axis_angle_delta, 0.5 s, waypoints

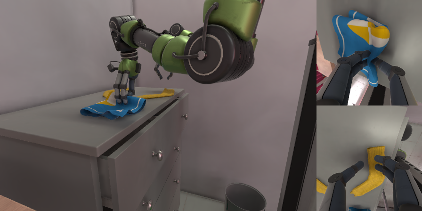R 500 -284 266, 0 0 -100, -94 -35 0, 24, tips 0 -21 145, 12 20 147, -12 20 147. L 457 119 213, -4 40 -92, 14 -91 -40, 0, tips 0 10 144, 12 -5 146, -12 -4 146. Base. Camera 90 542 328, 47 -85 -24, -88 -48 -2

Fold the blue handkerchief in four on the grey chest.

right position: 0.0 0.1 0.0; gripper: 2.4; thumb: 0.0 0.1 -0.1; index: 0.0 -0.1 -0.1; middle: 0.0 0.0 0.0
left position: 0.1 -1.1 -0.5; rotation: 0.36 0.92 0.15 0.8; thumb: 0.0 -0.1 -0.1; index: 0.0 0.0 -0.1; middle: 0.0 -0.2 -0.1
base: -0.1 -0.1 0.0
